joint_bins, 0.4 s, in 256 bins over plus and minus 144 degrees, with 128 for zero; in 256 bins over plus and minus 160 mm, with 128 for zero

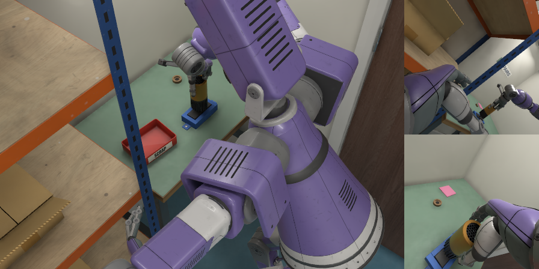R joints 119 52 -107 122 66 -109 149, 432 -267 153, 0 0 -100, 19 -98 0, 72, tips 15 3 124, 24 90 125, 6 90 126, -10 40 66. L joints 8 113 -66 128 50 76 77, 230 243 230, 4 -100 -3, -100 -4 -8, 96, tips 15 12 123, 21 -106 124, 4 -106 125, -13 -107 122. Torso joints 443. Base. Camera -139 626 1170, 34 -54 -77, -86 -50 -3

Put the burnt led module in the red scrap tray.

136 130 126 132 129 130 120 172 128 133 128 128 124 128 128 126 128 128 128 128 128 128 128 128 128 128 128 255 128 128 128 128 128 128 128 128 128 128 128 128 127 128 128 128
